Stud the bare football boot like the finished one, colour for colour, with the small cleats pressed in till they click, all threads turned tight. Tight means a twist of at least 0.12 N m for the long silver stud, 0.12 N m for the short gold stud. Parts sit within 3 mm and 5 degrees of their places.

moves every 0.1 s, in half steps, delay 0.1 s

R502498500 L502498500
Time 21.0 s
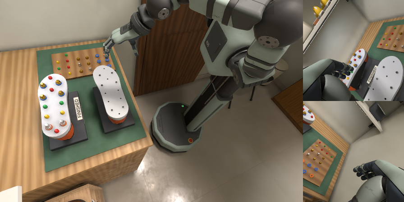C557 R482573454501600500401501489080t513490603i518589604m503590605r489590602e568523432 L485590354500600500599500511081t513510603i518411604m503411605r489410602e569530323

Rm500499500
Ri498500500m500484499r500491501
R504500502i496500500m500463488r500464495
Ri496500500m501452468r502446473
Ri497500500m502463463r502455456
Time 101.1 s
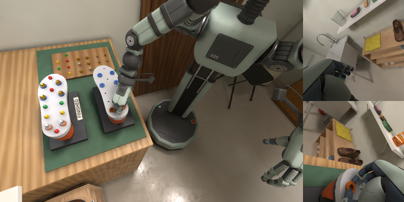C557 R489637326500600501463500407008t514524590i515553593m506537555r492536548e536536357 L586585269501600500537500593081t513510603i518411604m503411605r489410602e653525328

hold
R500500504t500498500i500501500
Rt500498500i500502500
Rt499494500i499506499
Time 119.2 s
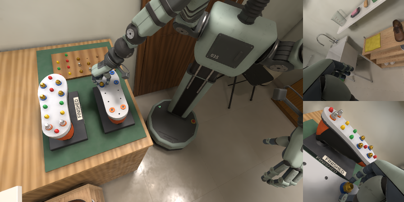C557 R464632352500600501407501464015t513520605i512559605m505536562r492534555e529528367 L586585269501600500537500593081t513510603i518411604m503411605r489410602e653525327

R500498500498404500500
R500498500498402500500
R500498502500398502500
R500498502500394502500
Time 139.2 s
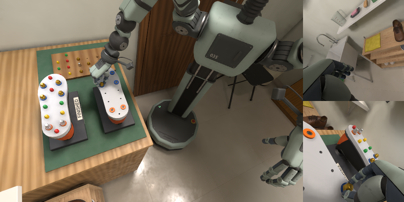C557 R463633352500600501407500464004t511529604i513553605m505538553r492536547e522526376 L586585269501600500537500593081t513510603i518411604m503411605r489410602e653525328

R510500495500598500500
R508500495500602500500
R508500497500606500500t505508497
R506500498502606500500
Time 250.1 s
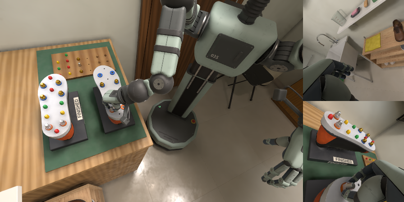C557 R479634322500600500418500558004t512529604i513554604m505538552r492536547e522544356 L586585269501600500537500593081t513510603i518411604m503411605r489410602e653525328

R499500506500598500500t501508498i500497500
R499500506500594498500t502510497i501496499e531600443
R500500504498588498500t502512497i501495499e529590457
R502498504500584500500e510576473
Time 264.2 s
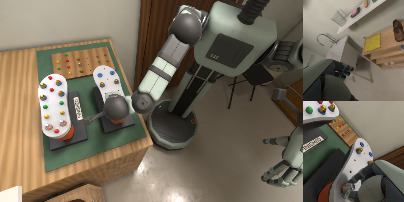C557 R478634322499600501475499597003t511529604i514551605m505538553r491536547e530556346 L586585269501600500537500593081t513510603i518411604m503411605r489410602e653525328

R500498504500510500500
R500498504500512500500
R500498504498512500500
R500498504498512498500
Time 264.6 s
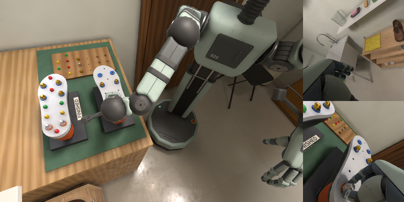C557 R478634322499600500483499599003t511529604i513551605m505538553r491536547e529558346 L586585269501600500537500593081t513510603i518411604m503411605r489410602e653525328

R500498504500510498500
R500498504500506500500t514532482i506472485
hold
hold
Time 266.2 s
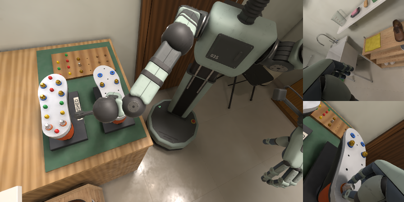C557 R478634322499600501502499600003t511528604i514551605m505538553r491536547e526562345 L586585269501600500537500593081t513510603i518411604m503411605r489410602e653525328

R500498504500508500500
R500498504500508500500t516533482
R500498504500510500500
R500498504500510500500
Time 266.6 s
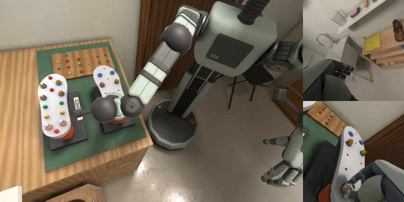C557 R478634322499600501508499600003t511528604i514551605m505538553r491536547e525563345 L586585269501600500537500593081t513510603i518411604m503411605r489410602e653525328

R500498504498508498500
R500498504498508498500
R500498504500506500500
hold
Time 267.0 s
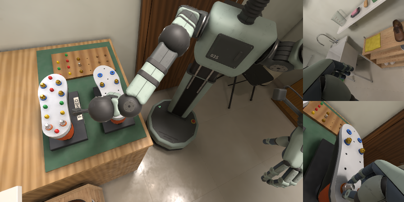C557 R478634322500600501511499599003t511528604i514551605m505538553r491536547e524564345 L586585269501600500537500593081t513510603i518411604m503411605r489410602e653525328

hold
R500498504498504500500
R500498504498506500500
R500498504500508500500
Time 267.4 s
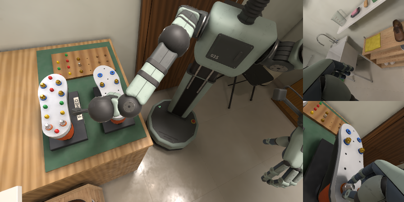C557 R478634322500600500513500599003t511528604i514551605m505538553r491536547e524564345 L586585269501600500537500593081t513510603i518411604m503411605r489410602e653525328

R500498504500508500500
R500498504500506500500
R500498504500508500500
R500498504498508500500
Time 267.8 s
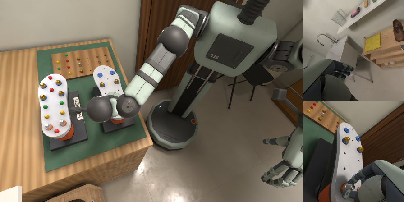C557 R478634322500600501517499598003t511528604i514551605m505538553r491536547e523565345 L586585269501600500537500593081t513510603i518411604m503411605r489410602e653525328

R500498504498506500500
hold
hold
R502498504500482500500t510518493i502485494
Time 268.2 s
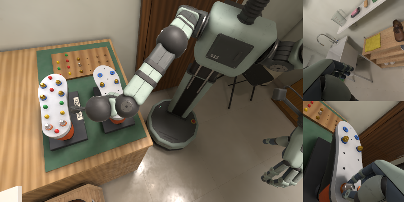C557 R478634322500600501517500599003t511528604i514551605m505538553r491536547e523565345 L586585269501600500537500593081t513510603i518411604m503411605r489410602e653525328

R502498504500460500500t500499500i500499500
R502498504500452500500i500501500
R502498504500454500500
R504498504500472500500t500500499i500501500
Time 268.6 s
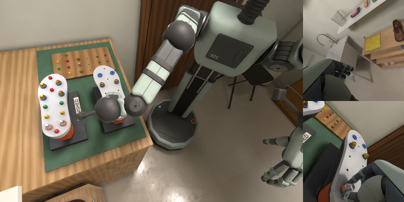C557 R478634322500600501486499599006t511526605i514552606m505538553r491536547e528559346 L586585269501600500537500593081t513510603i518411604m503411605r489410602e653525328

hold
Rt500496500i500505500
R500500502500494500500t501492500i500508500m500499504r500499504
R500498504500466500500t501493500i499506500m500500505
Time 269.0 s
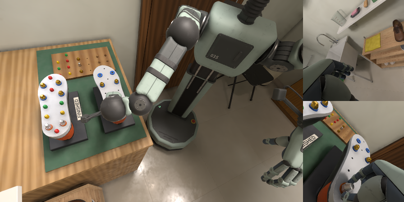C557 R478634322500600501480499598012t511523604i514556606m505537553r491536548e529558346 L586585269501600500537500593081t513510603i518411604m503411605r489410602e653525328

R500494504498436500500t501497500i499502500m500501506r500499504
R502492504498422500500t501500500m500500505r501499504
R504494504500420502500m500500502r501499504e538446523
R502494502500420502500t501501500m500500502
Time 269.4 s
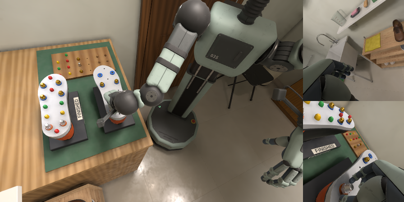C557 R479633322500600501427499568016t512520604i513559606m505537560r492534554e535545351 L586585269501600500537500593081t513510603i518411604m503411605r489410602e653525328

R500492502500426500500m500500502r500499502
R498488502500454500500
R496482502
R496486502m500500501
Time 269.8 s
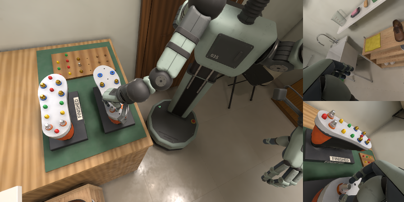C557 R478630322500600501411500545015t513520604i513559606m505537561r492534555e539538355 L586585269501600500537500593081t513510603i518411604m503411605r489410602e653525328

hold
hold
hold
R499482506
R495466512500498500500
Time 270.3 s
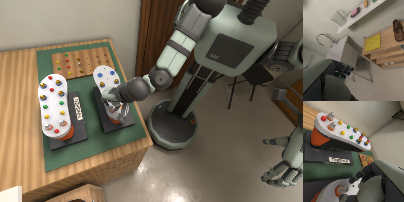C557 R478629322500600501411500545015t513520604i513559606m505537562r492534555e539537356 L586585269501600500537500593081t513510603i518411604m503411605r489410602e653525328

R483468534500496500500
R467478557498496500500
R452488574498494500500
R445496585500492500500
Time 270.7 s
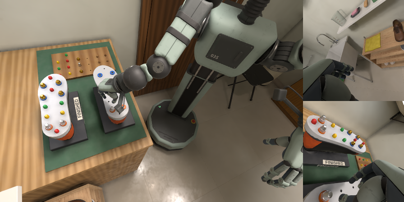C557 R471623333500600500409500542015t513520604i513559606m505537562r492534555e536531362 L586585269500600500537500593081t513510603i518411604m503411605r489410602e653525328

R445500587500492500500
R445498587500494500500
R445498587500494500500
R447498587500492500500
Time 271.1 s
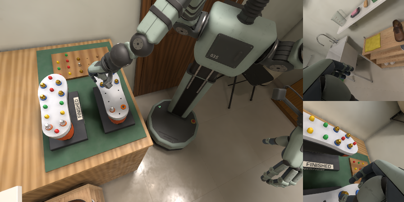C557 R460623350500600500407500538015t513520604i513559606m505537562r492534555e528526371 L586585269501600500537500593081t513510603i518411604m503411605r489410602e653525328

R447498589500492500500e463492533
R445498589500492500500e461496535
R445498587500492502500e455498542
R447500585500494502500
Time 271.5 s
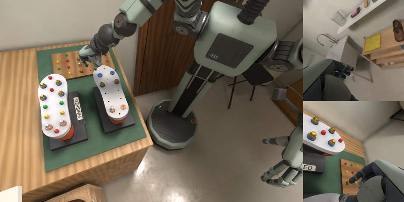C557 R448623369500600500405500532015t513520604i513559606m505537562r492534555e519524380 L586585269501600500537500593081t513510603i518411604m503411605r489410602e653525327

R449512583500494500500
R451528580500492500500
R456550570500492502500
R461568559500492502500
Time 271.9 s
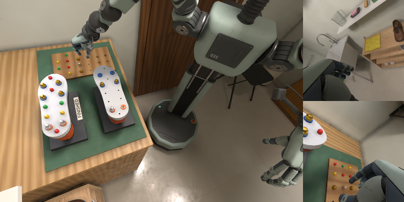C557 R436627387500600500404500527015t513520604i513559606m505537562r492534555e506528390 L586585269501600500537500593081t513510603i518411604m503411605r489410602e653525327

R465574557500492500500
R465570559500494500500
R459560566500494502500
R456552574500492502500
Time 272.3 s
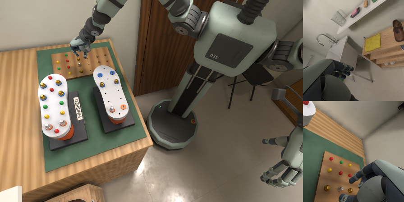C557 R427643400500600501402500521015t513520604i513559606m505537562r492534555e492539396 L585585269501600500537500593081t513510603i518411604m503411605r489410602e653525327

R456548576500492500500
R456544576500492500500
R461542565498494502500
R470540549498496502500
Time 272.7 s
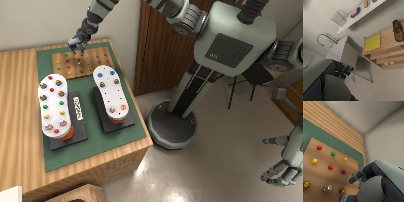C557 R416655419500600501401500515015t513520604i513559606m505537562r492534555e483551407 L586585269501600500537500593081t513510603i518411604m503411605r489410602e653525327

R482534530500496502500
R493526515
R500518504
R504514502500500500500
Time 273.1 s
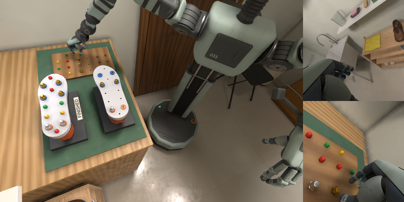C557 R413662423499600501401499513015t513520604i513559606m505537562r492534555e480558411 L586585269501600500537500593081t513510603i518411604m503411605r489410602e653525327

hold
hold
hold
hold
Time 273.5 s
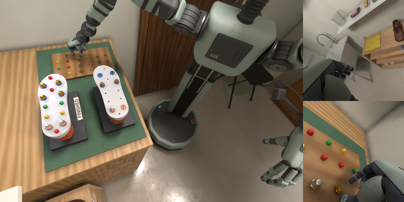C557 R413663423500600501401499513015t513520604i513559606m505537562r492534555e479559411 L586585269501600500537500593081t513510603i518411604m503411605r489410602e653525327

hold
R504498498
R504498496
hold
hold
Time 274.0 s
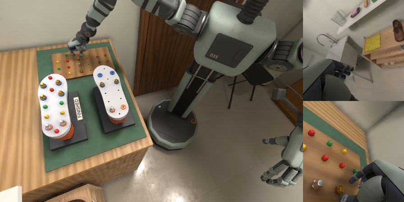C557 R413663422499600501401499513015t513520604i513559606m505537562r492534555e479559411 L586585269501600500537500593081t513510603i518411604m503411605r489410602e653525327

hold
R502504504
R500512504
R500520504
R500522502
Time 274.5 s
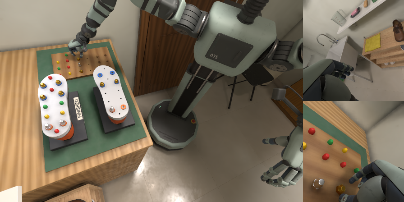C557 R413667422500600501401500513015t513520604i513559606m505537562r492534555e478561411 L586585269501600500537500593081t513510603i518411604m503411605r489410602e653525327

R500518502
R502512502
R504508502
R504504500
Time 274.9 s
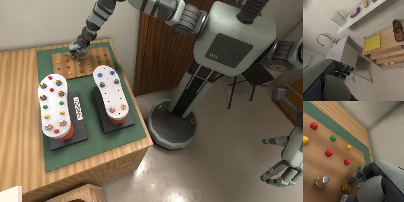C557 R413670423500600501401499513015t513520604i513559606m505537562r492534555e478564412 L586585269501600500537500593081t513510603i518411604m503411605r489410602e653525327

R502500500
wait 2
Rt500501500i500497500
Rt500504500i500494500
hold
R504498502500498500500t500504500i501493499
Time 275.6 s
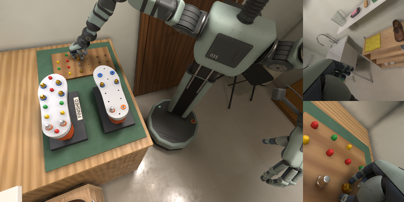C557 R412670423499600501401499513012t513522604i513556606m505537562r492534555e477564412 L586585269501600500537500593081t513510603i518411604m503411605r489410602e653525327

Rt500504500i501493499
Ri501494500
R502498500t500504500i499500500
Rt500502499i500497499
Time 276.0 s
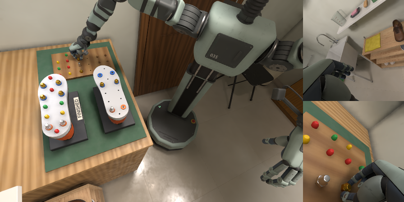C557 R412670423499600501401499512006t513525605i513551606m505537562r492534555e477564412 L586585269501600500537500593081t513510603i518411604m503411605r489410602e653525327

Rt500506498i501493497m500500498r500500498
Rt501507498i502490497m500500497
Rt501508498r500500497
Rm500500497
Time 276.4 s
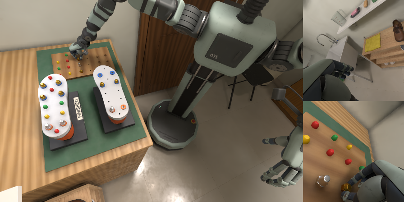C557 R412670423500600501401499512005t513526604i513550605m505537560r492534553e477565412 L586585269501600500537500593081t513510603i518411604m503411605r489410602e653525327

Rr500500498
Rm500500497r500500498
hold
Rm500500497r500500498
R504488502
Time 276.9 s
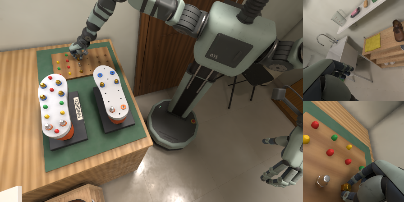C557 R412670423500600501401499512005t513526604i514550605m506537556r492534551e477564412 L586585269501600500537500593081t513510603i518411604m503411605r489410602e653525327

R504478502m500500498r500500498
R504470500500496500500m500500498r500501498
R508462497500488500500
R515450485500478502500
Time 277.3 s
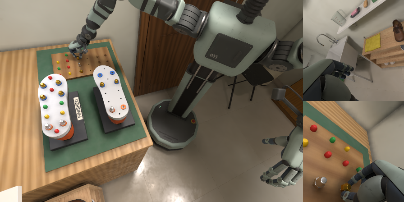C557 R413664422500600501400500508005t513526604i514550605m506537554r492534548e479560411 L586585269501600500537500593081t513510603i518411604m503411605r489410602e653525327

R528444470500472500500
R542440452500466500500r500501499
R555440437500464500500
R560438429500464500500
